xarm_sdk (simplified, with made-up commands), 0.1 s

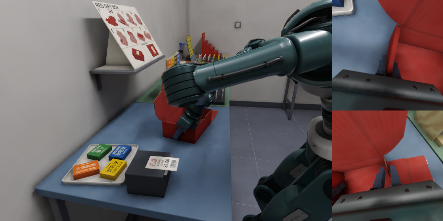R 503 -70 89, 63 6 -78, 8 -100 -1, 16. L 473 144 21, 52 5 -85, 10 -99 0, 10. Base. Camera 67 801 453, 53 -76 -38, -83 -55 -4
right.set_servo_cartesian([503.5, -70.1, 89.0, -179.5, -39.1, 4.5])
right.set_gripper_position(126)
left.set_servo_cartesian([472.7, 143.7, 21.2, 179.8, -31.3, 5.9])
left.set_gripper_position(75)
base.move(0.0, 0.0, 0.0)

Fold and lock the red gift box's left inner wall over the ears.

right.set_servo_cartesian([498.8, -101.5, 95.5, -175.0, -34.7, -9.5])
left.set_servo_cartesian([473.2, 145.6, 13.0, 179.9, -32.6, 6.0])
left.set_gripper_position(62)
base.move(0.1, -0.1, 0.0)
